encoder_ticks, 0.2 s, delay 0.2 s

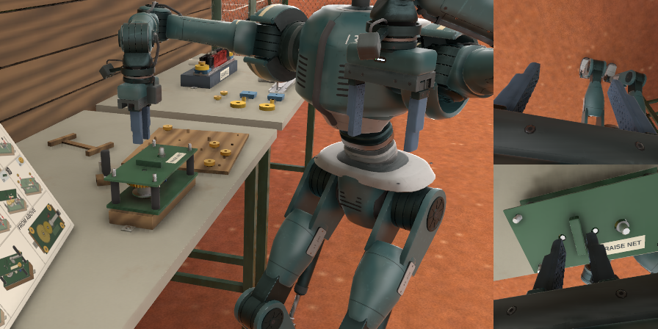R joints 101 63 -97 115 -84 91 111, 407 -276 167, 0 0 -100, -86 -51 0, 26. L joints 119 62 -93 100 -72 110 -139, 417 322 317, 0 0 -100, 0 -100 0, 80. Torso joints 343. Base. Camera 1093 736 559, -66 -66 -35, -71 70 2
3203,2769,947,3354,1097,3085,3307,26,3402,2751,994,3187,1233,3299,472,80,343,0,0,2048

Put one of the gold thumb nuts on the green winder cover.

3202,2769,947,3354,1096,3085,3308,26,3402,2751,994,3187,1233,3299,471,80,343,6,6,2021
